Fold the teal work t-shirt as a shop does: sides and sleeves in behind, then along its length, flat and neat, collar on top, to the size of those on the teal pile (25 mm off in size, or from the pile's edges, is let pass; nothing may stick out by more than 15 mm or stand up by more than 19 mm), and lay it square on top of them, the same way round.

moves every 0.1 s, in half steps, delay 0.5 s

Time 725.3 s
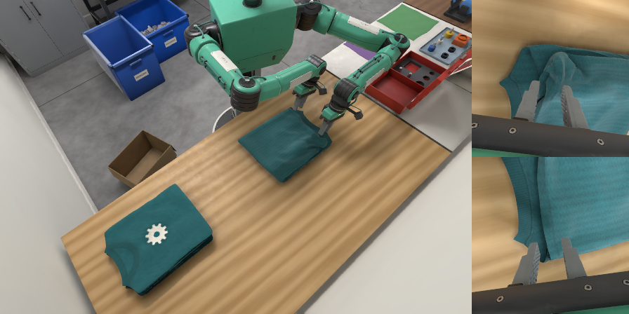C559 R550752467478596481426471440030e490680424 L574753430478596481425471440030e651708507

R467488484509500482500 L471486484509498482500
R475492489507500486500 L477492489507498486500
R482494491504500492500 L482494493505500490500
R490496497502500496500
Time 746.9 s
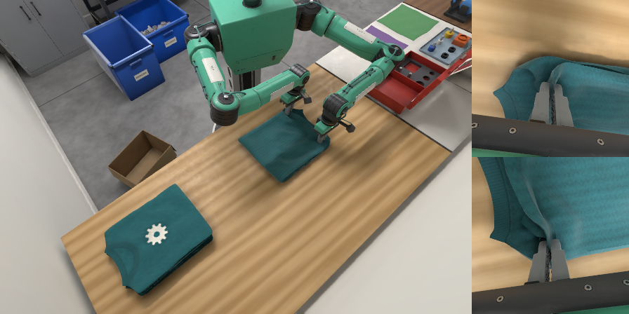C559 R540759464489599492423486438004e472688416 L572763425493600494423491437005e642710493

hold
hold
L502500504500500500510
L506500506500500500519
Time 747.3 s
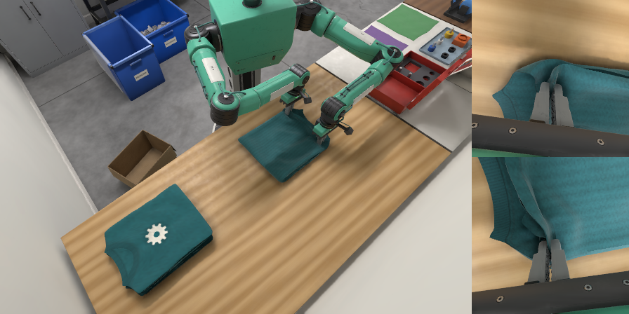C559 R540759465489599492423486438004e472688416 L573766425497600497422496437005e641711491

L508500508
L508498508500500500510
L508498508
L508498508500500500511
L508498508
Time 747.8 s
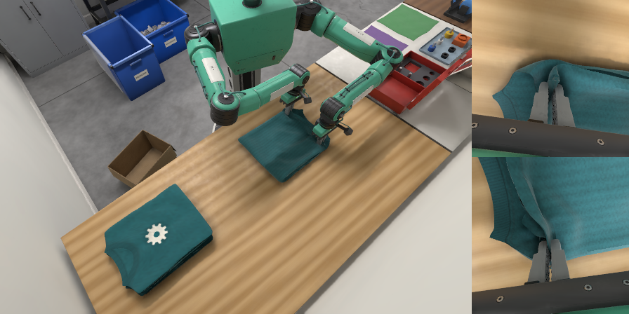C559 R540759465489599492423486438004e472688416 L573766425497600498422496437014e641711491

L506498508
hold
L500500502500500498497
L498500502500500498509
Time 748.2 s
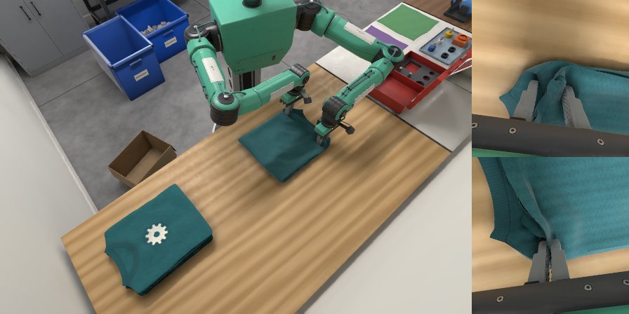C559 R540759465489599492423486438004e472688416 L575766427497600498422496437034e642711493

L498498502
hold
hold
hold
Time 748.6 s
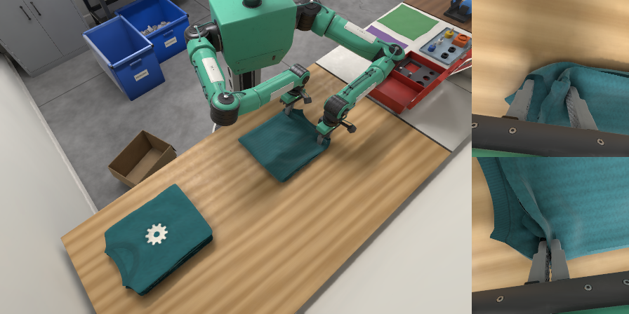C559 R540759465489599492423486438004e472688416 L577766428497600498422496437045e644711495

hold
hold
hold
L498488502
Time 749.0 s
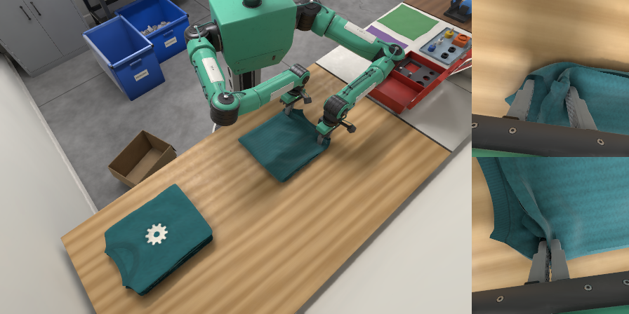C559 R540759465489599492423486438004e472688416 L577766428498600498422497437044e644711495

L500480502
L500478502
L500480500
L500484498
L502488496
L506490492
L509492488
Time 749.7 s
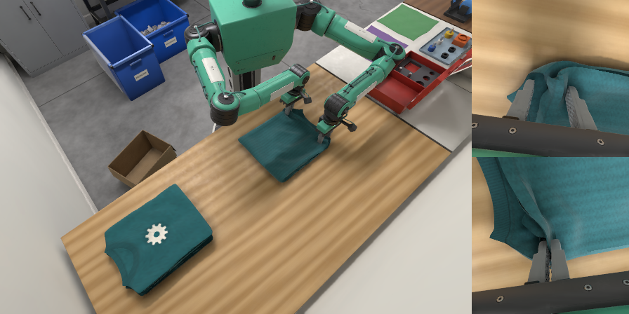C559 R540759465489599492423486438004e472688416 L577764428498600498422497437044e644710495

hold
hold
hold
hold
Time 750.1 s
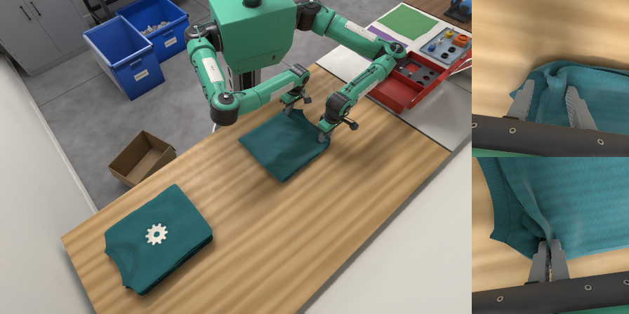C559 R540759465489599492423486438004e472688416 L578761428497600498422497437044e644709495

hold
L498504500500500504509
L498510500498500506500
R498498502 L498512500496500504500
L496512502496500504500
L496514502
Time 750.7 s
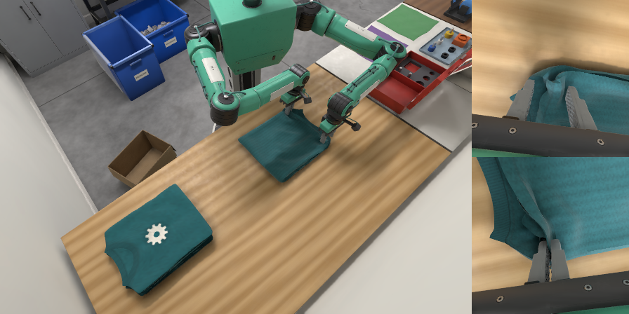C559 R540759465489599492423486438004e472688416 L579760426498600498422497437044e644708494

L498514500
L498514500
L498512502
L498506502
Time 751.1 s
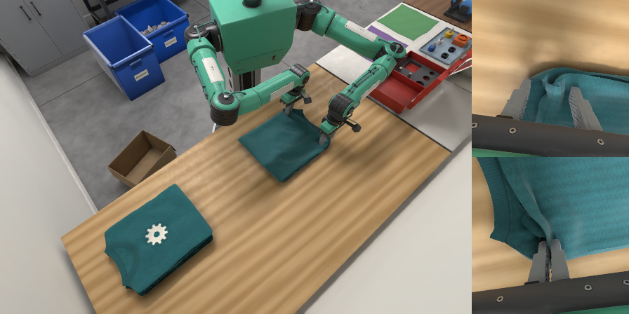C559 R540759465489599492423486438004e472688416 L579763426494600496422493437053e645710496

hold
L498498502500500500497
L498498502500500500509
hold
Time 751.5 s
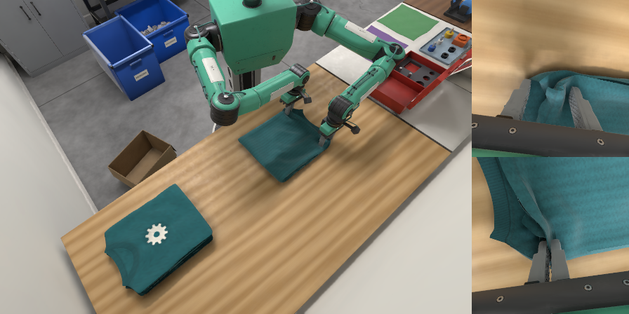C559 R540759465489599492423486438004e472688416 L579766426493600495423492437053e645711497

hold
hold
hold
L498502500
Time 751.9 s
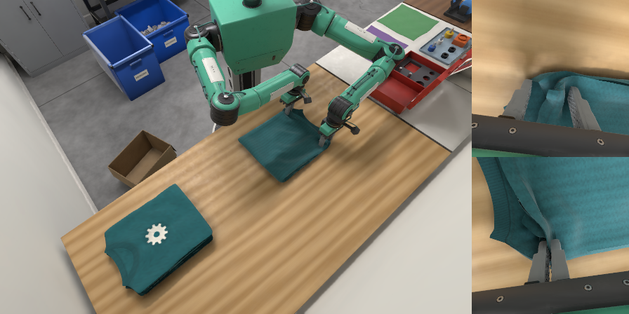C559 R540759465489599492423486438004e472688416 L579767426493600495423492437050e645712497

L498504500
L498506502
L498506502
L498506502
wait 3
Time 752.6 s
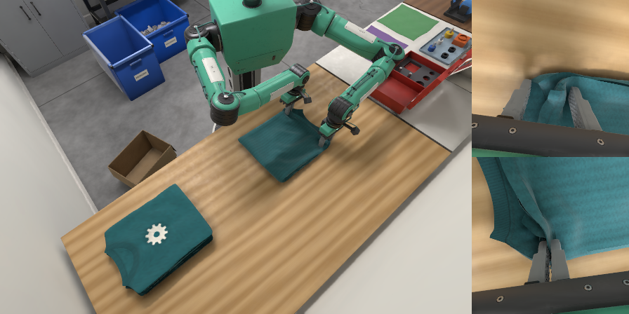C559 R540759465489599492423486438004e472688416 L579767426493600495423492437052e645712497

hold
L496504500500500500492
L494504498
L494506498500500502494
L492506498498500502500
L494506498498500502493
L492506498
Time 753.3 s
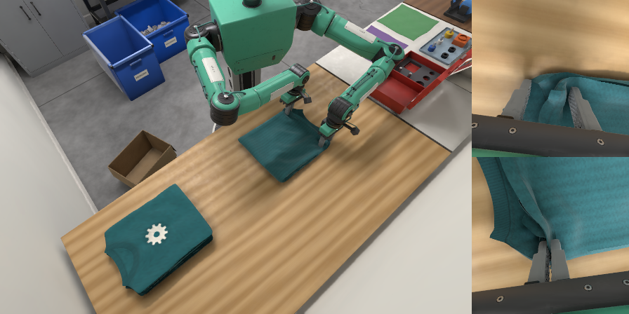C559 R540759465489599492423486438004e472688416 L579768426493600495423491437051e645712497

L492506498500500500496
L492506498
L494506498500500500493
L492506498
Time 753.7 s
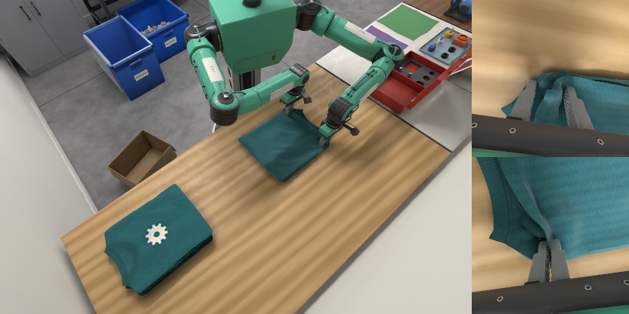C559 R540759465489599492423486438004e472688416 L578768425491599494423489437038e644713497

L494506498500500500494
L492506498
L492506498500500500494
hold
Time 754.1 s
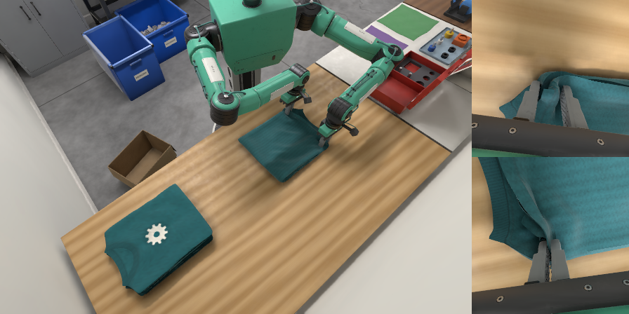C559 R540759465489599492423486438004e472688416 L576768424490599493423488437029e644713496

L494508498500500498495
L492508498
L492508498500500498495
L492506498502500498495
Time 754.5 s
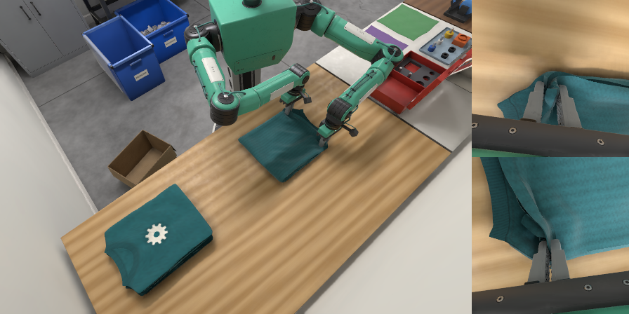C559 R540759465489599492423486438004e472688416 L576768423490599493423487437018e643713496

hold
hold
L496506500
hold
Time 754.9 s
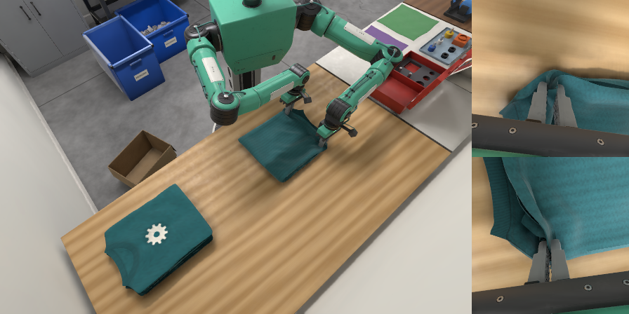C559 R540759465489599492423486438004e472688416 L575768423490599492423487437010e643713495

hold
hold
hold
hold
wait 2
